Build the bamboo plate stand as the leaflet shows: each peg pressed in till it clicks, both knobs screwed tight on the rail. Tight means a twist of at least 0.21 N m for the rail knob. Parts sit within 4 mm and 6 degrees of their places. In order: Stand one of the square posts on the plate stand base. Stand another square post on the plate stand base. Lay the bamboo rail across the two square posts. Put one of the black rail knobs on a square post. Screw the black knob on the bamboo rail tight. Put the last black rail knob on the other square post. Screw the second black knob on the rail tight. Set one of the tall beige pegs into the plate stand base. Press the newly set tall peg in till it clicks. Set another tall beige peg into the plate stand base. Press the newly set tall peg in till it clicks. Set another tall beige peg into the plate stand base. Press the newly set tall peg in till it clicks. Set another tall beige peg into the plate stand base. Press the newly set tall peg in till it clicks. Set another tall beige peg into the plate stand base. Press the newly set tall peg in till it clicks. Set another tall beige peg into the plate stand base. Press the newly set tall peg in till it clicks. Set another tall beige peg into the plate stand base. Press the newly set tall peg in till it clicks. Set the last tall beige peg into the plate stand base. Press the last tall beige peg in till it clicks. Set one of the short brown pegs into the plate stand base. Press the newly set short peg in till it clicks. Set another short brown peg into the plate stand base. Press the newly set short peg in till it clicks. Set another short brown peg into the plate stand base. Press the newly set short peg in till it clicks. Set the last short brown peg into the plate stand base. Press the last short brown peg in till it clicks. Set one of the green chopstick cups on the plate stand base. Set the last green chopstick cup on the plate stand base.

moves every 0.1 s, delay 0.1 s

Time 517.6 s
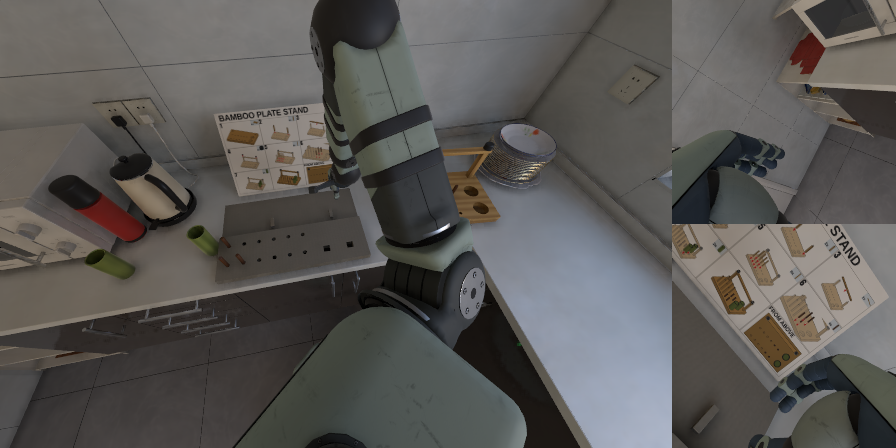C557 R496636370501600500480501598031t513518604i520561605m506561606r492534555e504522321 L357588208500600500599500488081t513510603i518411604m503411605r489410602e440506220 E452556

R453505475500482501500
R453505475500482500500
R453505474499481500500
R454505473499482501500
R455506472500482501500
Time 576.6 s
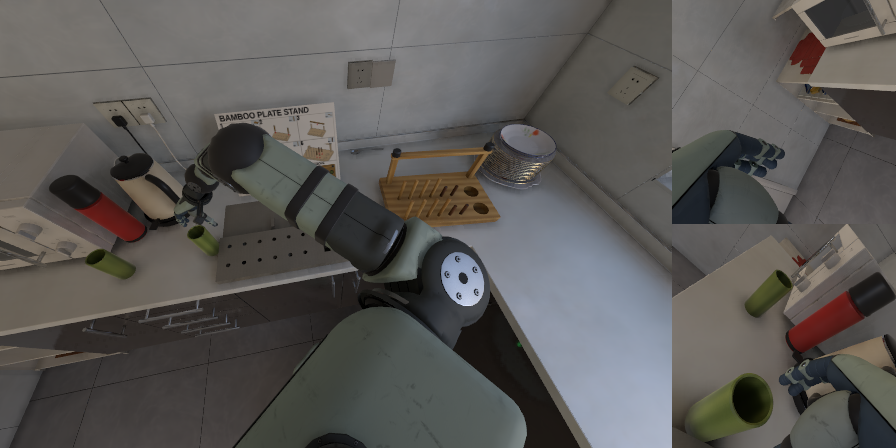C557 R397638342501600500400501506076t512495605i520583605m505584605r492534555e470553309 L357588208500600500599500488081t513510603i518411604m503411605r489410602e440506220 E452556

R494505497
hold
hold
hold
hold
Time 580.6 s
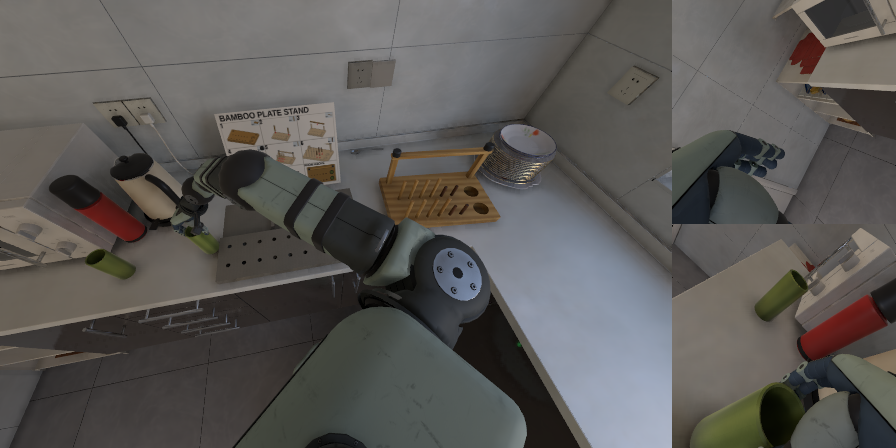C557 R393646341500600500400500503047t513508604i520568605m505567605r492534551e469562310 L357588208500600500599500488081t513510603i518411604m503411605r489410602e440506220 E452556

R502486499
R502490500r500501498
hold
hold
hold
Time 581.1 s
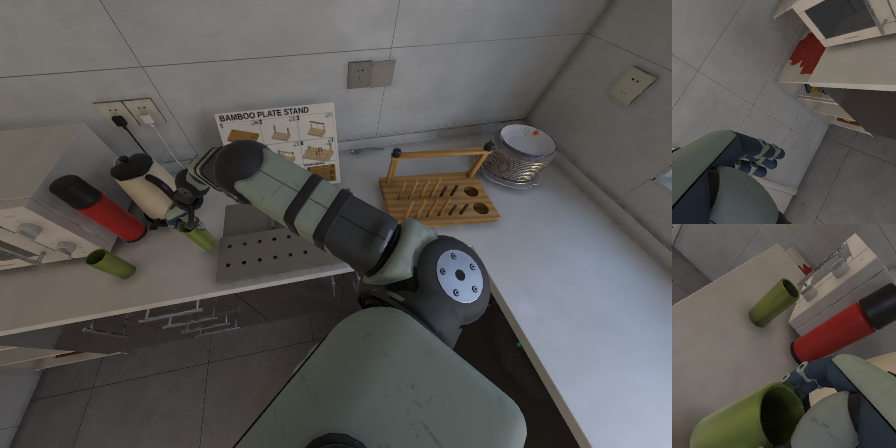C557 R392640340500600500400500503047t513508604i520568605m505567605r492535548e469558310 L357588208500600500599500488081t513510603i518411604m503411605r489410602e440506220 E452556

R507490501500501500500t500516499i500492499m500492499r500501499
R514482503500503500500t500513499i500493499m500493499
R526477506500507500500t500512499i500494499m500494499r500501499
R537476508500510500500t501511499i499495500e515460497
R545477510500511500500t501510499m500495499
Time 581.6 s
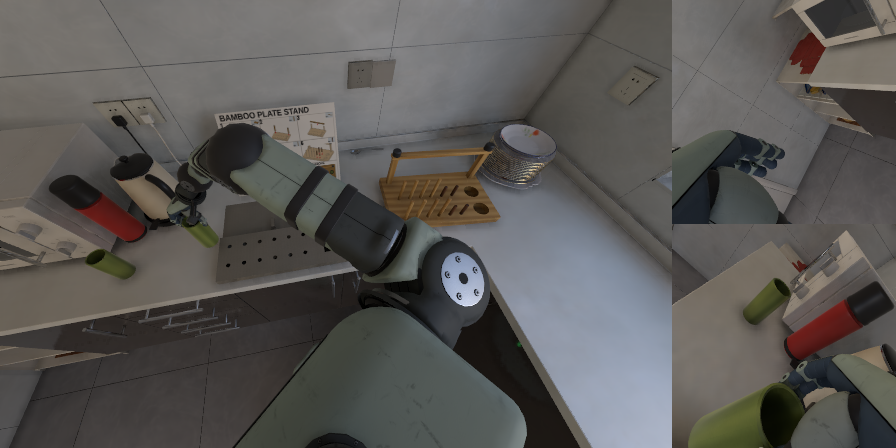C557 R398634342500600500400500509048t512507605i520567605m505568605r492536547e471549308 L357588208500600500599500488081t513510603i518411604m503411605r489410602e441506220 E452556

R550479512500513500500i499496500
R553481513500514500500
R553483513500514499500t500509500
R552484513500514499500r500500501
R554485514500514500500
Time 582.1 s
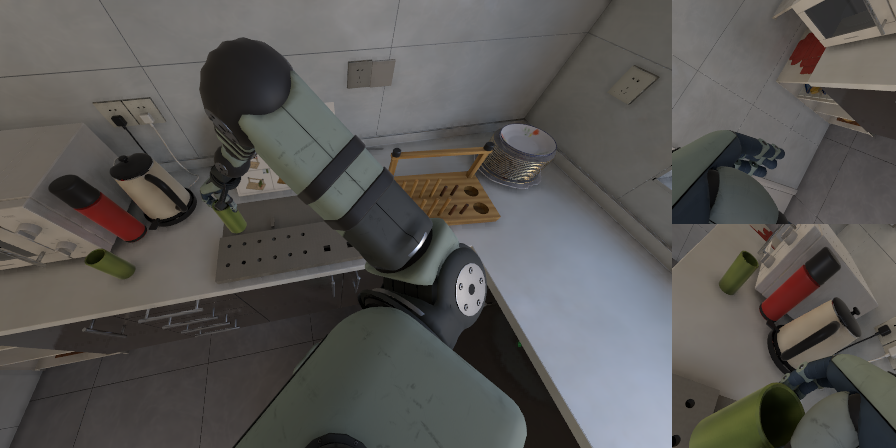C557 R424623348500600500405500532048t513507604i520568606m505568605r492536547e482528304 L357588208500600500599500488081t513510603i518411604m503411605r489410602e440506220 E452556

R554486513500514500500
R553487513500515499500m500496500
R553488513500515499500
R554488513500514500500m500496499e518486498
R553489513500514500500e515489497
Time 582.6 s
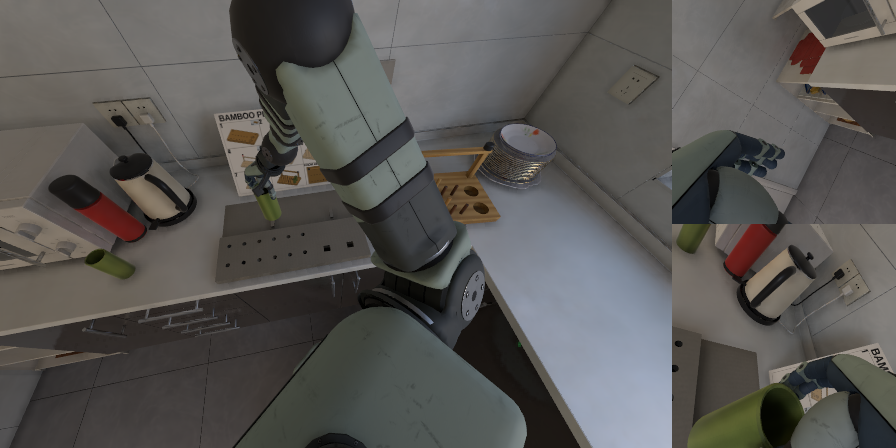C557 R453616356500600500418500557048t512507604i520568606m505568606r492536548e494516302 L357588208500600500599500488081t513510603i518411604m503411605r489410602e440506220 E452556

R554489514500515499500e517489499
R553490513500514500500e520490501
R554490513500514500500
R554491513500515499500
R555491513500515499500
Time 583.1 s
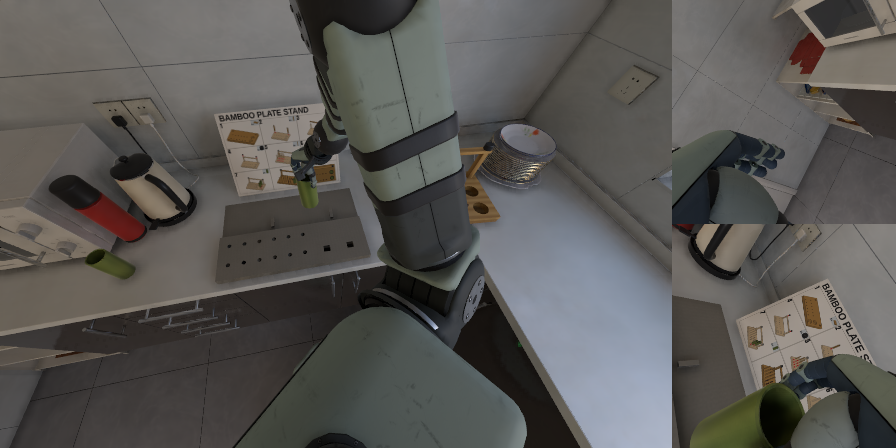C557 R482611363499600500436500577048t512507604i520568606m505568605r492536548e505509302 L357588208500600500599500488081t513510603i518411604m503411605r489410602e440506220 E452556

R554492512500515500500
R553492513500515500500e514498505
R554493513500515500500e503502507
R554493513500514500500e499505510
R553494513500514499500e503505512
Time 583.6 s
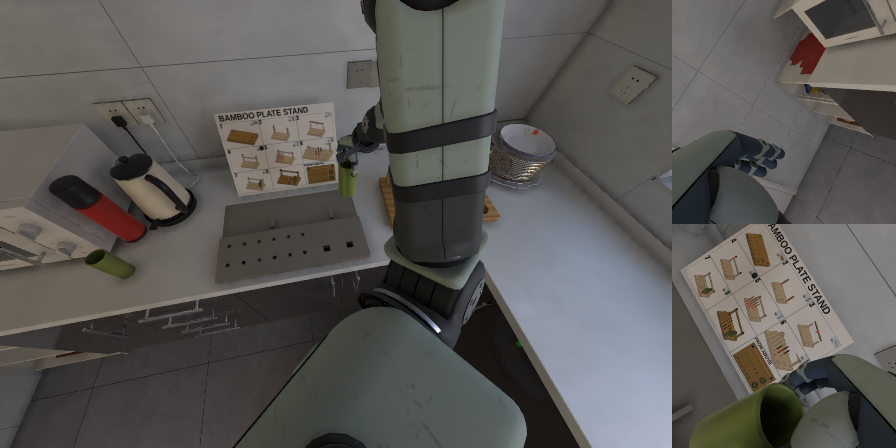C557 R511607370499600500461500592048t512507604i520568606m505568605r492536548e514507304 L357588208500600500599500488081t513510603i518411604m503411605r489410602e439506221 E452556

R553494513500515499500e512503512
R555495513500515500500e512505515
R555495512500515500500e510508517
R554496513500515500500e514507516
R553496513501515500500
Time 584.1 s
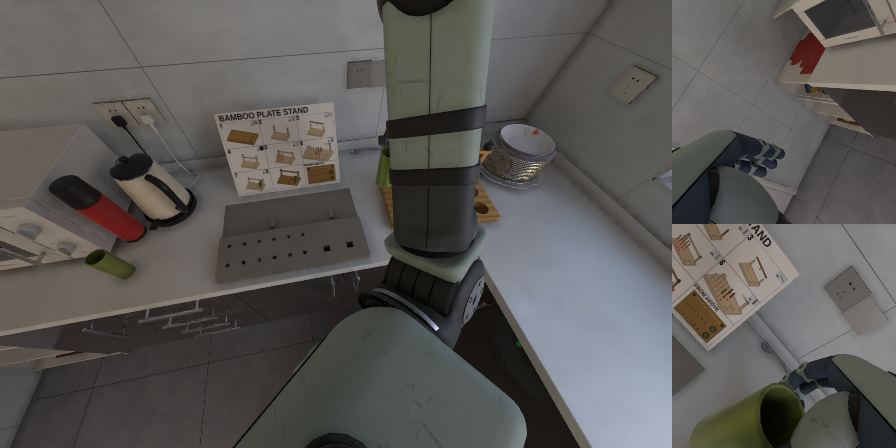C557 R541604377499600499488501599048t512507604i520568606m505568605r492536548e520510311 L357588208500600500599500488081t513510603i518411604m503411605r489410602e439506220 E452556

R554497513501515500500
R554498512500515500500
R554499512500515499500
R554500512501515499500
R553501512501515500500
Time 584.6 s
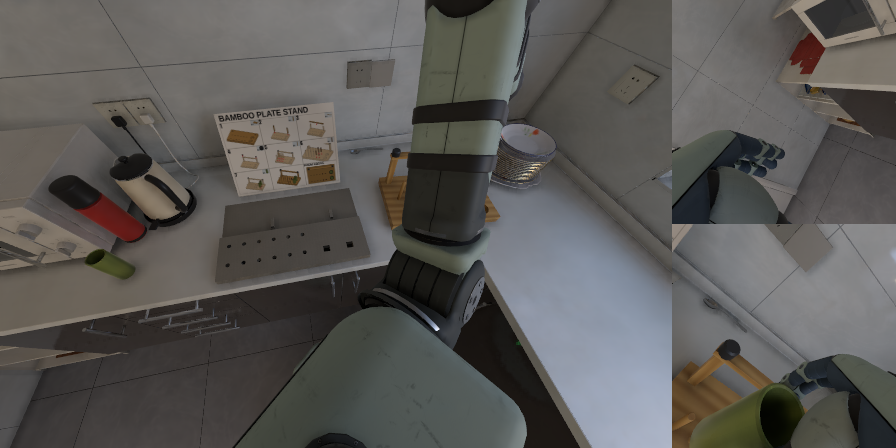C557 R570604385499600499516501599048t512507604i520568606m505568605r492536548e533514319 L357588208500600500599500488081t513510603i518411604m503411605r489410602e439506220 E452556

R553502512500515500500
R553503512500514499500e520522520
R554505512501514499500e521525520
R552508512501515500500e527525515
R552510511501515500500
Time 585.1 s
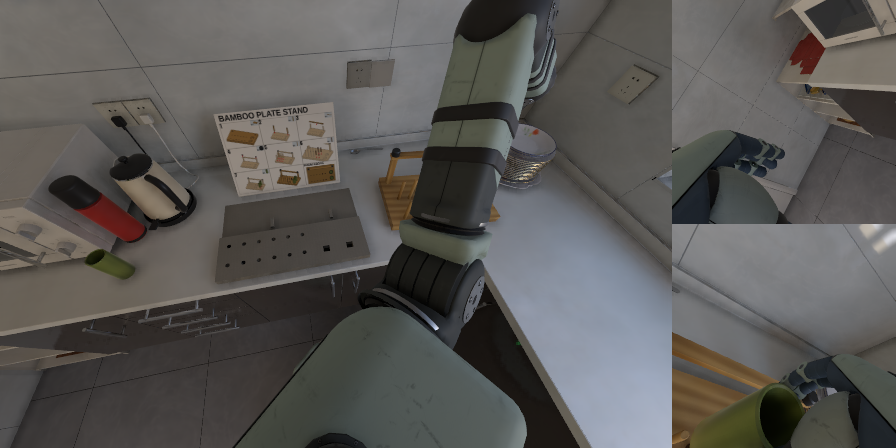C557 R600606392499600500542501591048t512507604i520568606m505568605r492536548e547524328 L357588208500600500599500488081t513510603i518411604m503411605r489410602e439506220 E452556

R551514511501514499500
R549518511501513499500
R544526509500512500500
R537533508500511500500
R524538505501507499500
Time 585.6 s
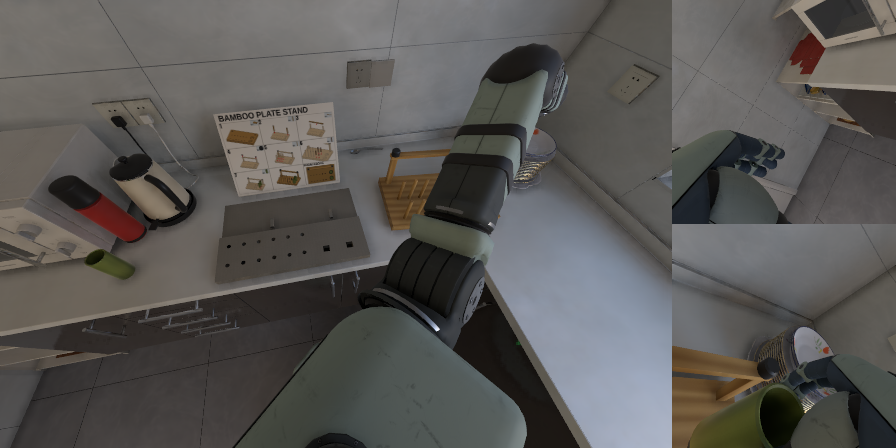C557 R626616399499600500564501577048t512507604i520568606m505568605r492536548e565541333 L356588208500600500599500488081t513510603i518411604m503411605r489410602e439506220 E452556

R512538501501503499500
R503530499
R500520498
R500510498
hold
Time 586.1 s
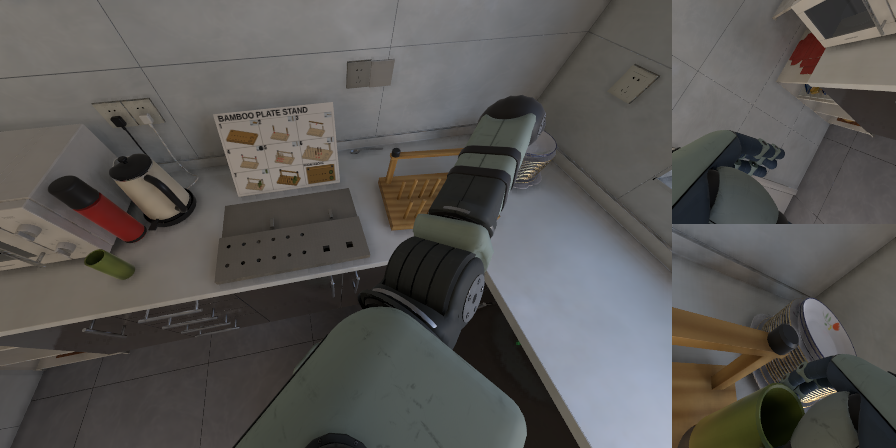C557 R633634400500600500569500572048t512507604i520568606m505568605r492536548e571556334 L356588208500600500599500488081t513510603i518411604m503411605r489410602e438506220 E452556

hold
hold
hold
hold
R498498498
R497498498
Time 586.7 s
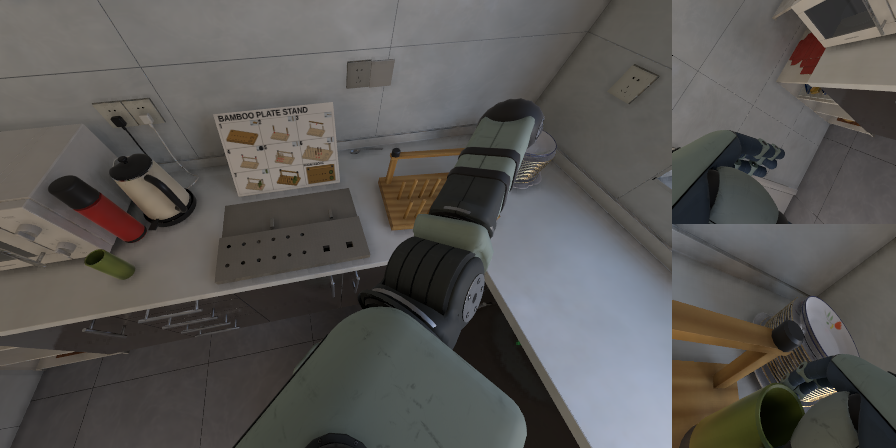C557 R633635400500600500569500572048t512507604i520568606m505568605r492536548e572557335 L356588208500600500599500488081t513510603i518411604m503411605r489410602e439506220 E452556

hold
hold
hold
R502503497
R503508495t501509500
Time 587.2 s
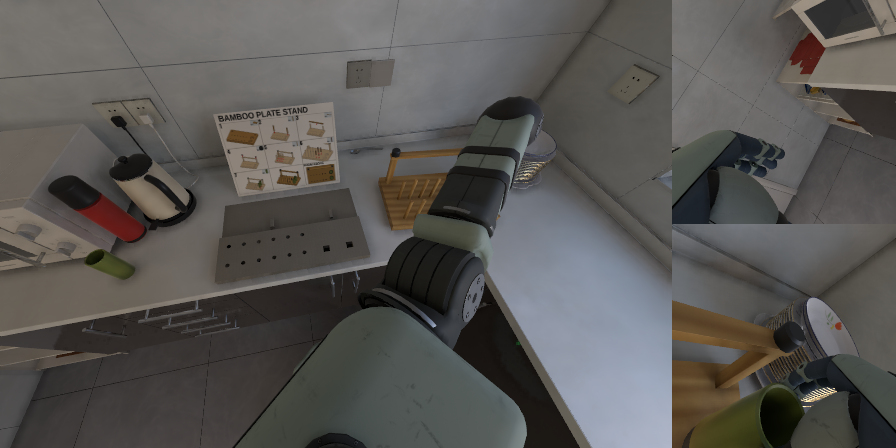C557 R633635400500600500569500572048t512507604i520568606m505568605r492536548e571556335 L356588208500600500599500488081t513510603i518411604m503411605r489410602e439506220 E452556

R502509496
R501506497
R500503498
R500500498
hold
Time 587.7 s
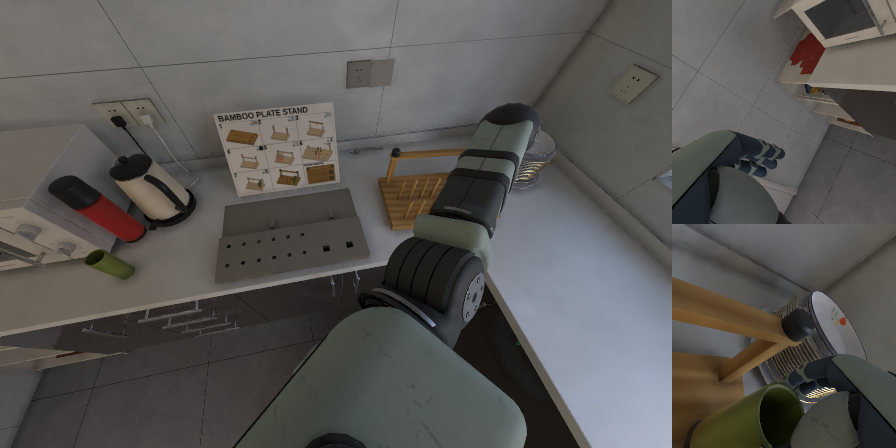C557 R633639399500600500569500572048t513507605i520568606m505568605r492536548e572559335 L356588208500600500599500488081t513510603i518411604m503411605r489410602e439506220 E452556

hold
R500501498
R500502498
R500502498
R500502498
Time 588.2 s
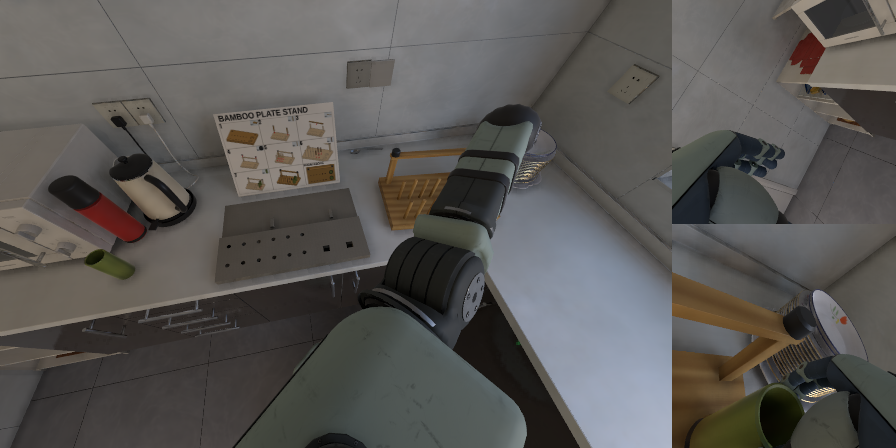C557 R634640399500600500569500572048t513507605i520568606m505568605r492536548e572559335 L356588208500600500599500488081t513510603i518411604m503411605r489410602e439506220 E452556

R500503498
R500502498
R500502498
R500503499
R500503499
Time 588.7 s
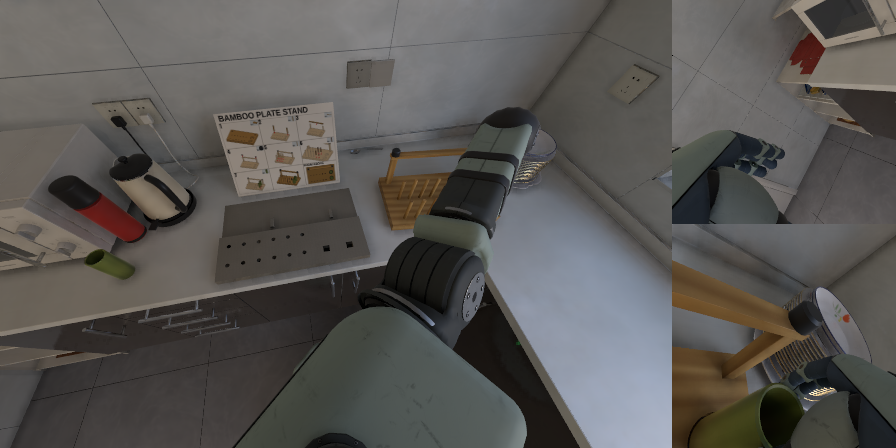C557 R634642399500600500569500572048t513507605i520568606m505568605r492536548e573561335 L356588208500600500599500488081t513510603i518411604m503411605r489410602e439506220 E452556

R500504498
hold
hold
R500498499
hold
hold
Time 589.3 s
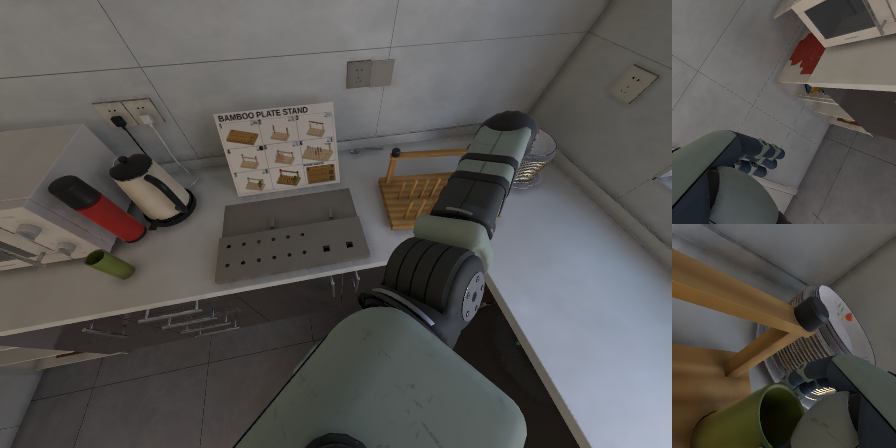C557 R634644399500600500569500572048t513507605i520568606m505568605r492536548e573562334 L356588208500600500599500488081t513510603i518411604m503411605r489410602e439506220 E452556

R500502499
R500505499
R500506498
R500506498
R500505498
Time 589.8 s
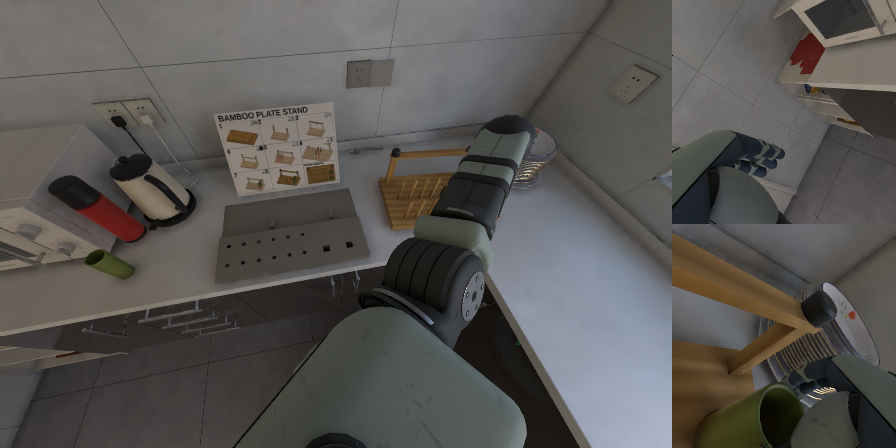C557 R634646399500600500569500572048t513507605i520568606m505568605r492536548e574564334 L356588208500600500599500488081t513510603i518411604m503411605r489410602e439506220 E452556

R500503498
hold
hold
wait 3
R500500499t500504500i500498500m500498500
Rt500501500i500500501m500500501
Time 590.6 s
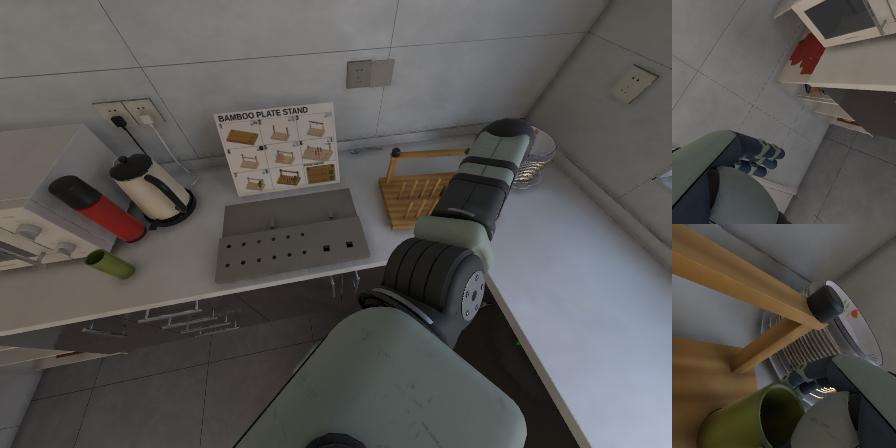C557 R634648399500600500569500572048t513507605i520568605m505568605r492536548e574565334 L356588208500600500599500488081t513510603i518411604m503411605r489410602e439506220 E452556

Rt500499500i500501500m500501500
hold
Rt500499500i500501499m500501499
Rt500499500i500502500m500502500
Rt500495500i500506500m500505500
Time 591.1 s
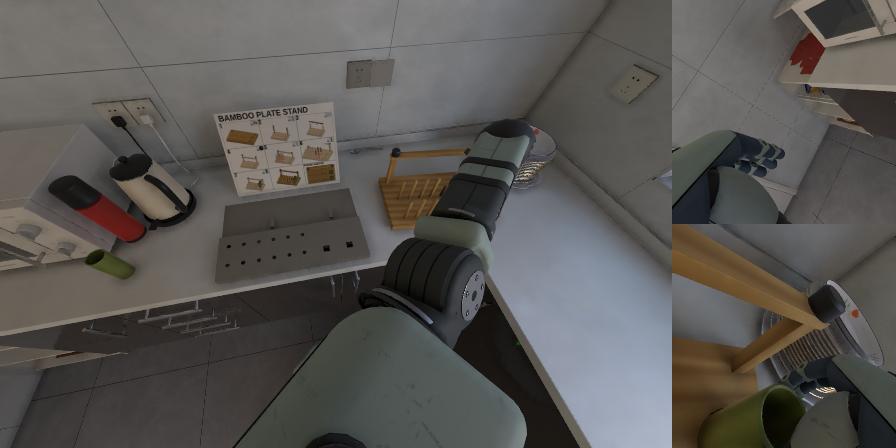C557 R634648399500600500569500572051t512505605i520569605m505569605r492536548e575565334 L356588208500600500599500488081t513510603i518411604m503411605r489410602e439506220 E452556

Rt500492500i500510500m500510500r500499504
Ri500509500m500510500r500498505
Rt500497500i500506500r500498506
Rr500499504
Rt500501500
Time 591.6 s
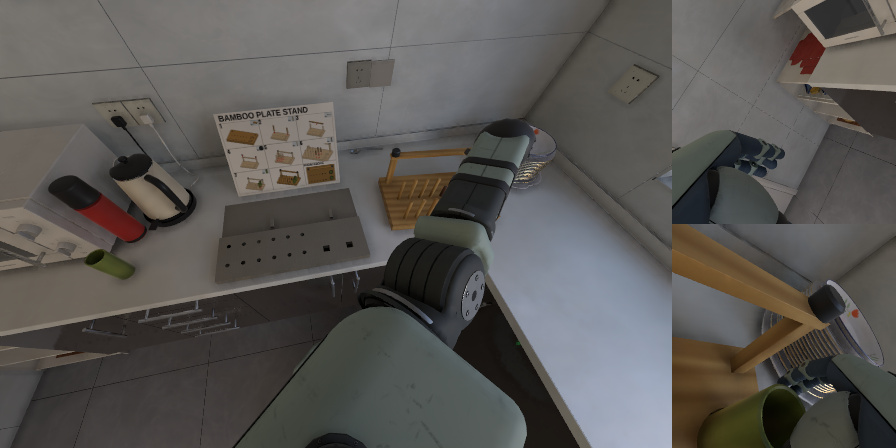C557 R634648399500600500569500572070t512497605i520580606m505580605r492534552e575565334 L356588208500600500599500488081t513510603i518411604m503411605r489410602e439506220 E452556

hold
Rr500500501
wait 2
R500489498
R500478498
R497467496
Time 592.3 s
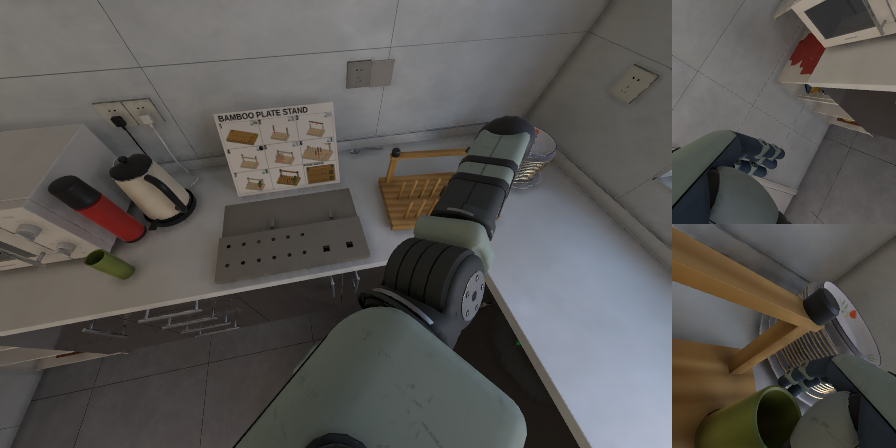C557 R634645399500600500569500572070t512498605i520581606m505581605r492534555e574564334 L356587208500600500599500488081t513510603i518411604m503411605r489410602e439506220 E452556

R493462490
R485461480
R477466469
R471475462
R468484459
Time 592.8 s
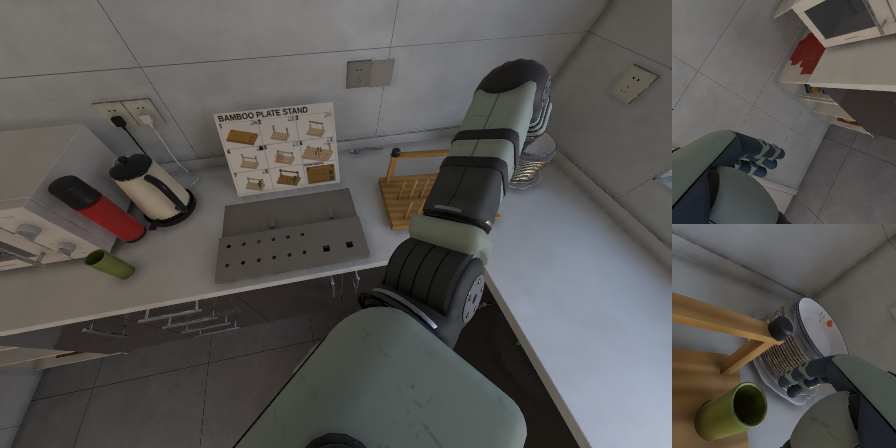C557 R626627389500600501569499572070t512498605i520581606m505581605r492534555e564544334 L356588208500600500599500488081t513510603i518411604m503411605r489410602e439506220 E452556

R467492457
R467499457
R470507462
R475513467
R484515479
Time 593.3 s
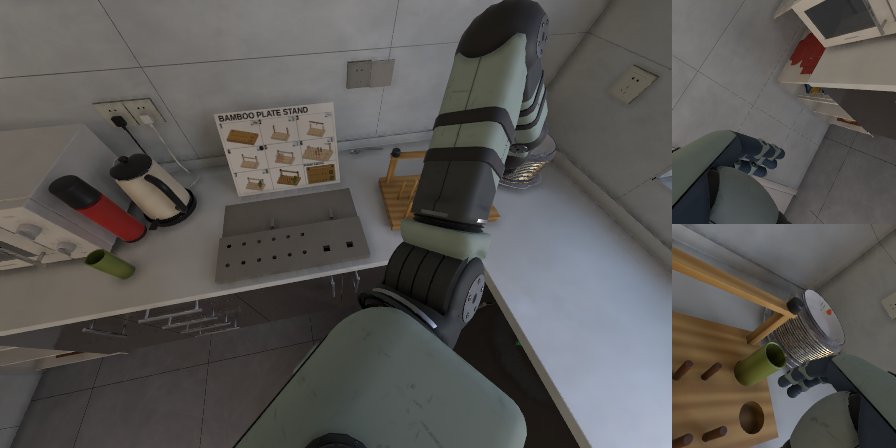C557 R609626368500600501569499572070t512498605i520581606m505581605r492534555e549528331 L357588208500600500599500488081t513510603i518411604m503411605r489410602e439506221 E452556

R492514489
R497509495
hold
hold
hold
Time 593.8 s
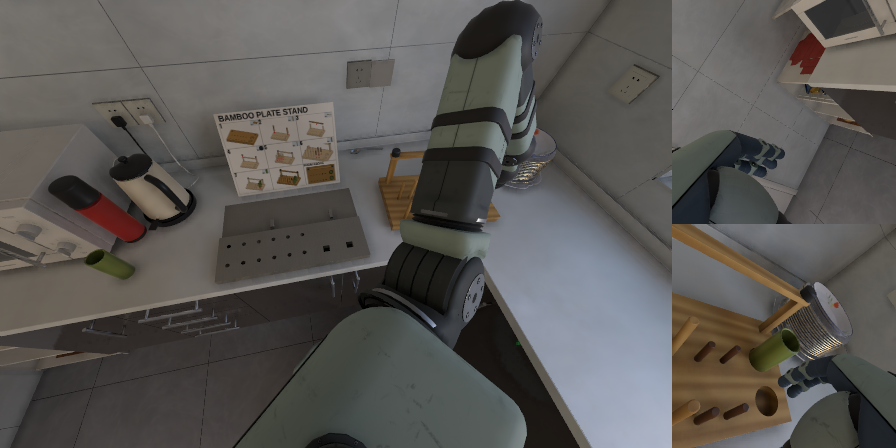C557 R605631364500600501569500572070t512498605i520581606m505581605r492534555e548529332 L357587208500600500599500488081t513510603i518411604m503411605r489410602e439506220 E452556

B500501503
B501503511
B502505523
B504508536
B505511547
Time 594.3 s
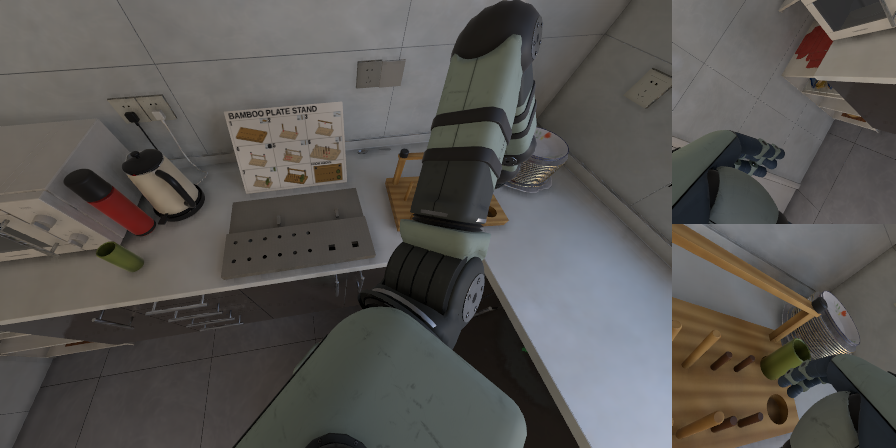C557 R605631364499600500569500572070t512498605i520581606m505581605r492534555e549529331 L356587208500600500599500488081t513510603i518411604m503411605r489410602e438506221 E452556

B505513556
B505514564
B506516571
B506517575
B506517576
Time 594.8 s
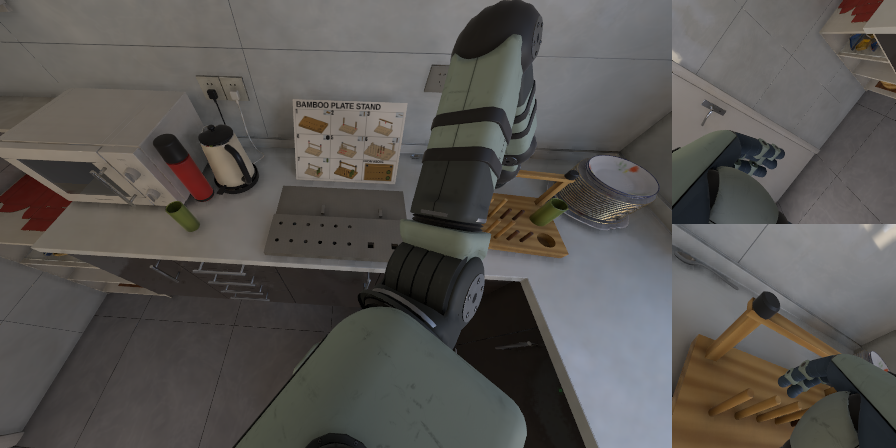C557 R605631364500600500569500572070t512498605i520581606m505581605r492534555e552529331 L356587208500600500599500488081t513510603i518411604m503411605r489410602e440506223 E452556

B506517575
B507517573
B506516569
B505514563
B505512555
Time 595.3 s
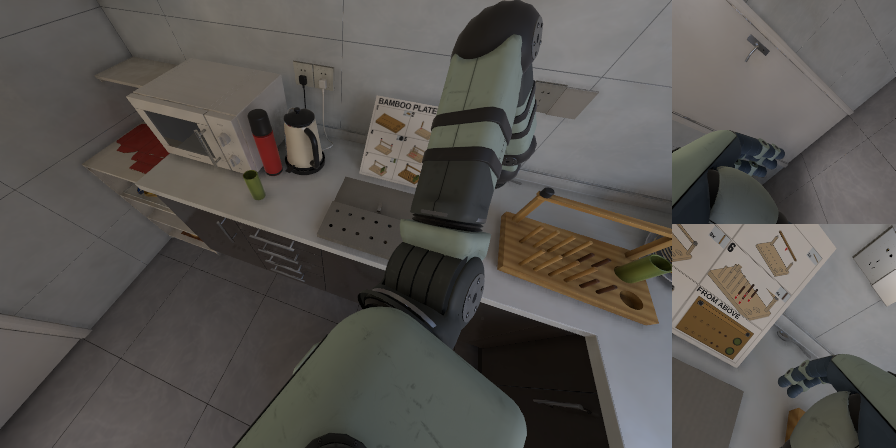C557 R606631364500600500569500572070t512498605i520581606m505581605r492534555e552529331 L357588208500600500599500488081t513510603i518411604m503411605r489410602e440506222 E452556

B504510545
B503508535
B502505522
B501502510
hold
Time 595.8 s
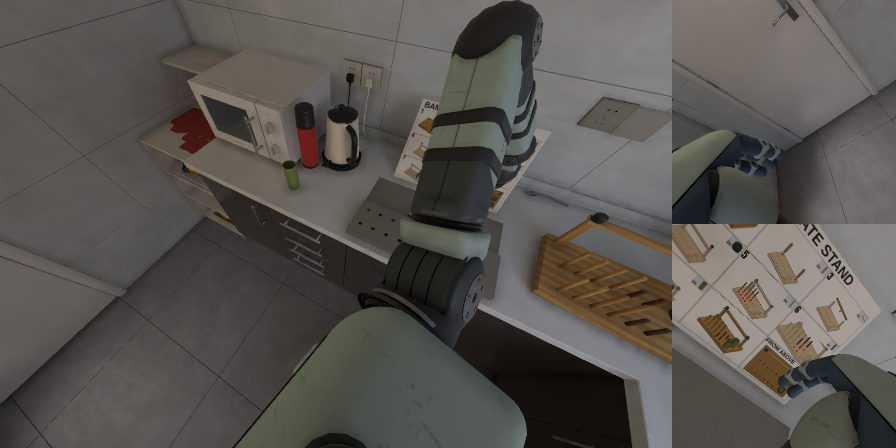C557 R606631364500600501569500572070t512498605i520581606m505581605r492534555e549529332 L357588208500600500599500488081t513510603i518411604m503411605r489410602e440506221 E452556

hold
hold
hold
hold
hold
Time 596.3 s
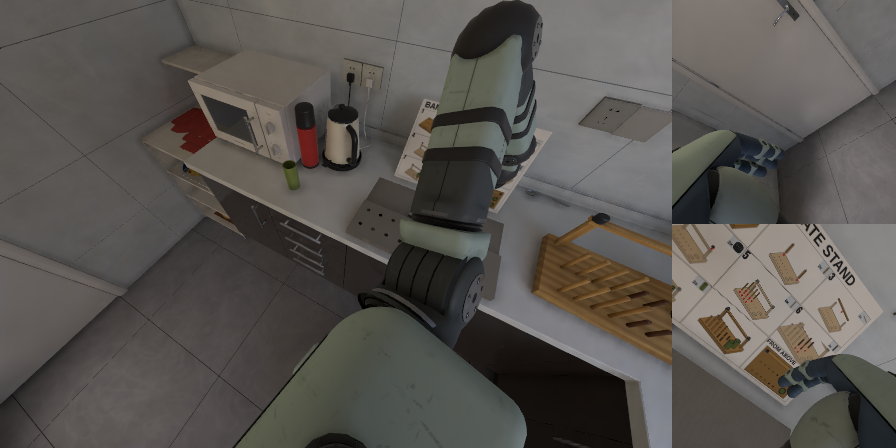C557 R605631364500600500569500572070t512498605i520581606m505581605r492534555e548529332 L356588208500600500599500488081t513510603i518411604m503411605r489410602e439506220 E452556

hold
hold
R493494501500498500500t500497500i500503500m500503500
R484488504500496500500
R471487508500493500500
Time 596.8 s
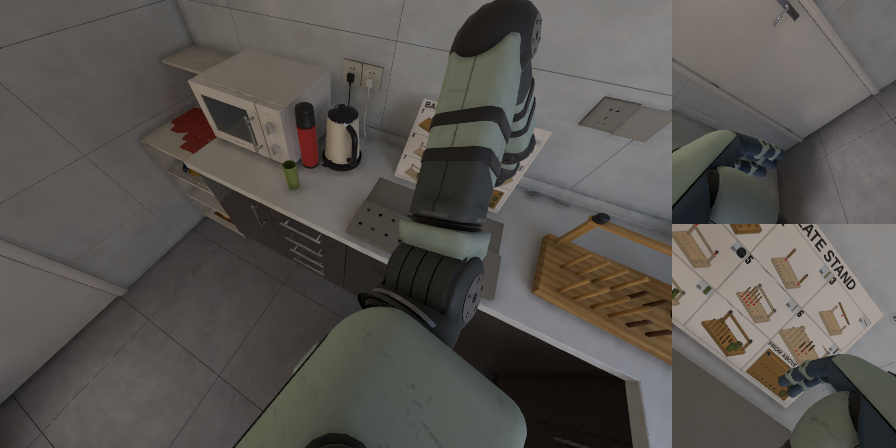C557 R603630365500600500568500573074t512496605i520583606m505582605r492534555e547528331 L356587208500600500599500488081t513510603i518411604m503411605r489410602e439506220 E452556

R460489511500491500500
R453491514500489500500
R450494516500488500500
R449496516500487500500
R449497516500487500500
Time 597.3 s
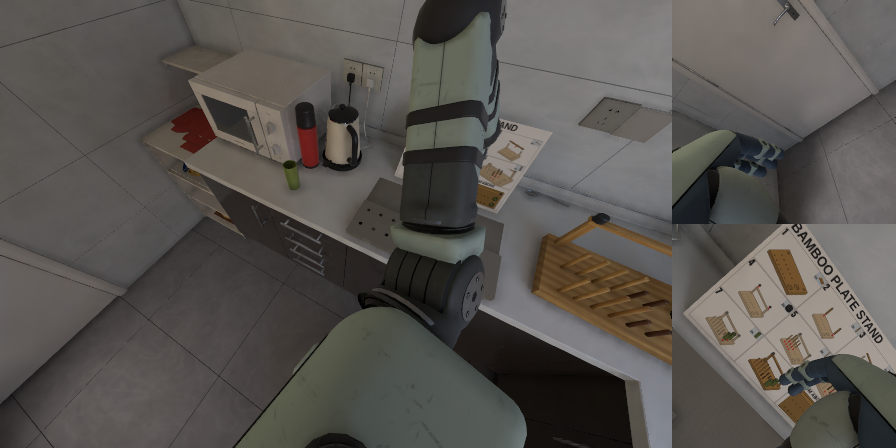C557 R580625373500600500553500585076t512495605i520584606m505584605r492534555e534522329 L357588208500600500599500488081t513510603i518411604m503411605r489410602e439506221 E452556

R448498516500487500500
R448499516500487501500
R448499516500487501500
R449500516500488500500
R448501516500488500500
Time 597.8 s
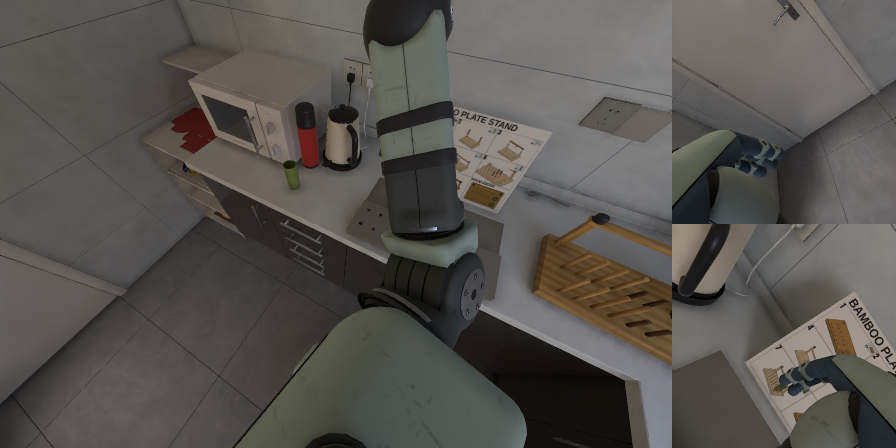C557 R552624383500600500530500595076t512495605i520584606m505584605r492534555e519521326 L357588208500600500599500488081t513510603i518411604m503411605r489410602e440506220 E452556

R448501516500487500500
R449501516500487500500
R449502516500488501500
R449502516500488501500
R449502516500487500500
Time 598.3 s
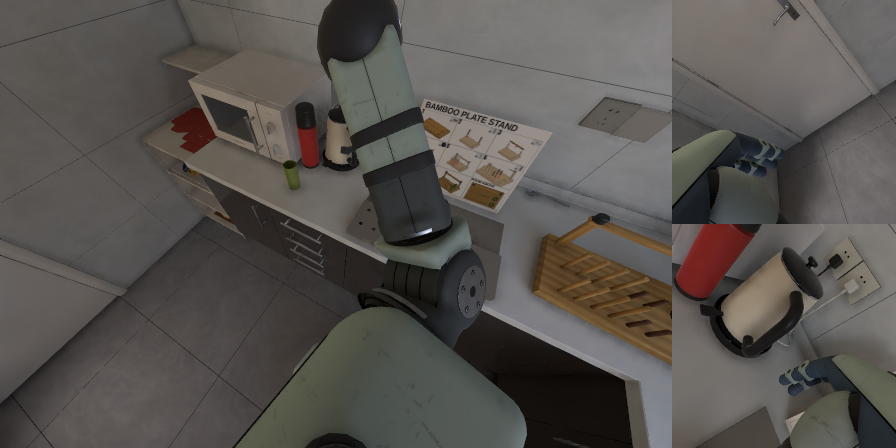C557 R523626392500600500507500600076t512495605i520584606m505584605r492534555e507524325 L357588208500600500599500488081t513510603i518411604m503411605r489410602e440506220 E452556

R449503516501487500500
R448504516501487500500
R449504516500488500500e483518504
R449505516500488501500e485520505
R449506516500487501500e488521507
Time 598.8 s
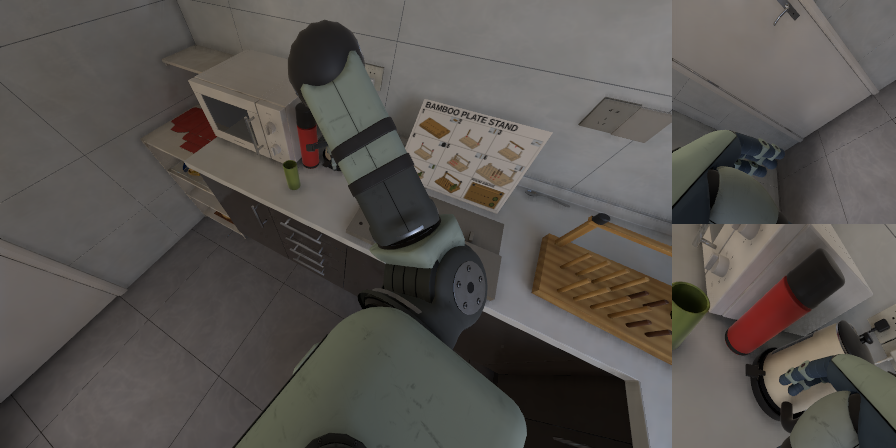C557 R494628402500600500483500599076t512495605i520584606m505584605r492534555e497531325 L357588208500600500599500488081t513510603i518411604m503411605r489410602e440506220 E452556

R450506516500487500500
R450507516501488500500
R451509516501488501500
R455511515500489501500
R462512512500491501500
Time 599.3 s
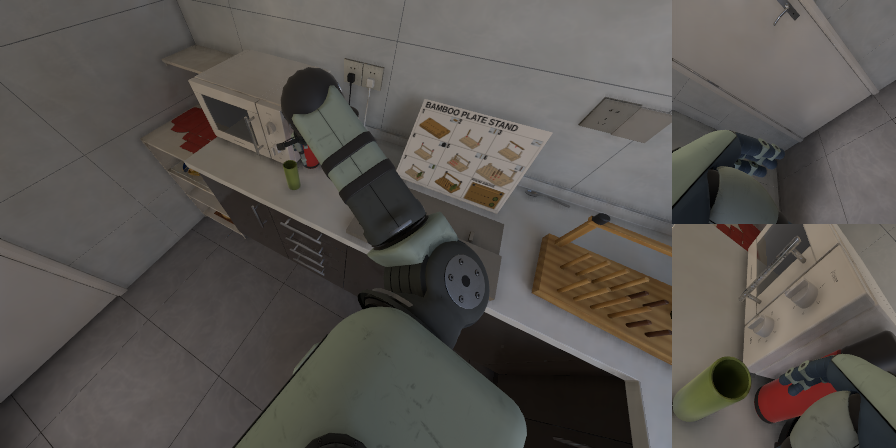C557 R467632411500600500461500592076t512495605i520584606m505584605r492534555e492545330 L357588208500600500599500488081t513510603i518411604m503411605r489410602e440506220 E452556

R474512508500494501500
R485510504501496500500
R494506501
hold
R501499499500500501500
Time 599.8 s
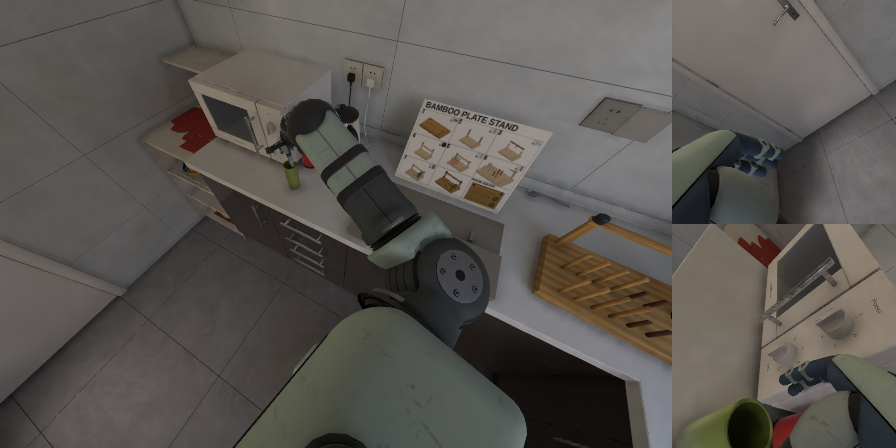C557 R456638415501600500453500588076t512495605i520584606m505584605r492534555e491557334 L357588208500600500599500488081t513510603i518411604m503411605r489410602e440506220 E452556

hold
hold
hold
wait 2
R502499499
hold
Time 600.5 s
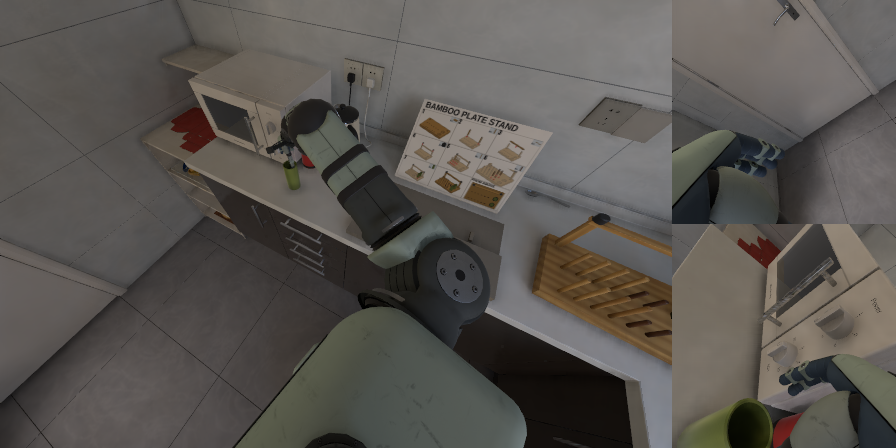C557 R456638415500600500453500588076t512495605i520584606m505584605r492534555e492557334 L357588208500600500599500488081t513510603i518411604m503411605r489410602e440506220 E452556

hold
hold
R501508500
R501517501t500501500i500499500m500498500
R501521500t500505500i500496500m500495500
R501519500
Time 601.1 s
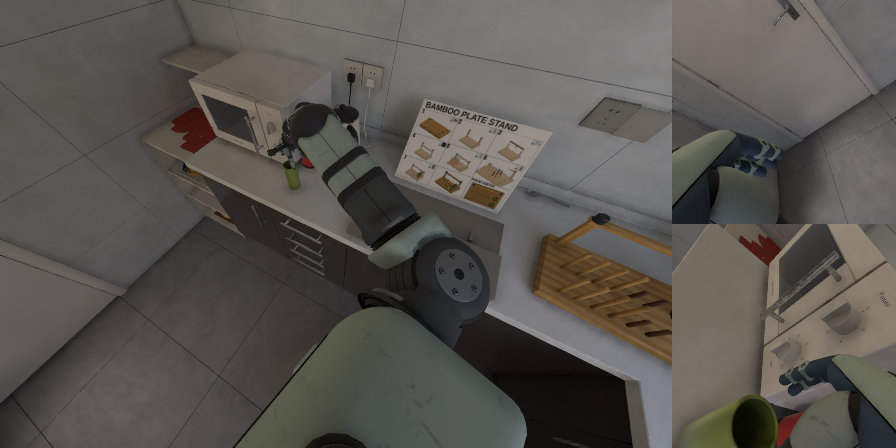C557 R457642415500600500453500588076t512495605i520583606m505583605r492534555e492560336 L357588208500600500599500488081t513510603i518411604m503411605r489410602e440506220 E452556

R501515499t500502500i500498500m500499500
R501510498t500504500i500498500m500497500
R501505498t500501500i500500499m500499500
Rt500502500i500499500m500498500
Rt500499500m500501500
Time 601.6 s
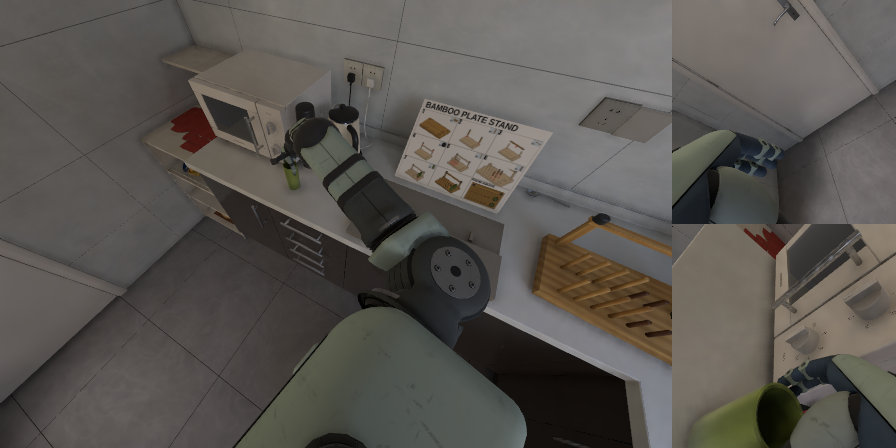C557 R457649416500600500453500588065t512501605i520579605m505578605r492534555e492566336 L357588208500600500599500488081t513510603i518411604m503411605r489410602e440506220 E452556

Rt500501500i500497500m500498500
Rt500504500i500496500m500495500
Rt500504500i500496500
Rt500504500i500495500m500495500
Rt500504500i500495500m500495500
Ri500495500m500495500
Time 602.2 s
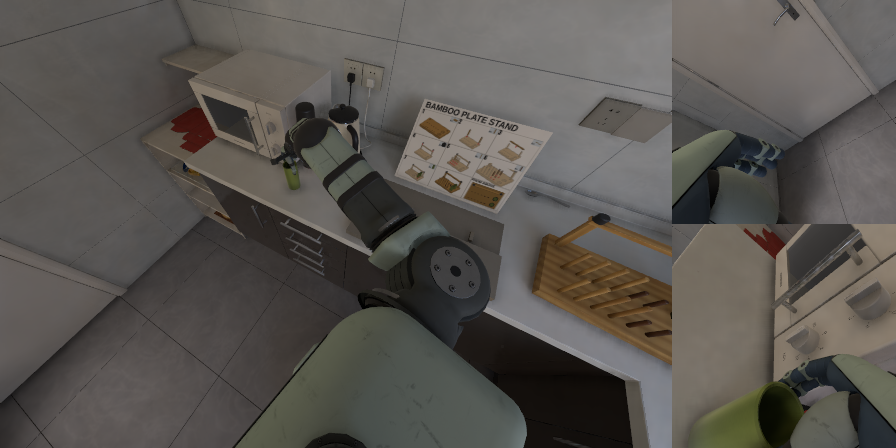C557 R457649416500600500453500588055t513505605i520573605m505572605r492534555e492566336 L357588208500600500599500488081t513510603i518411604m503411605r489410602e440506220 E452556

Rt500504500i500495500m500495500
Rt500500499i500495500m500495500
Ri500500499m500499500
Rt500508500i500498500m500498500r500500499
Rt501516500i500496500m500496499r500500497
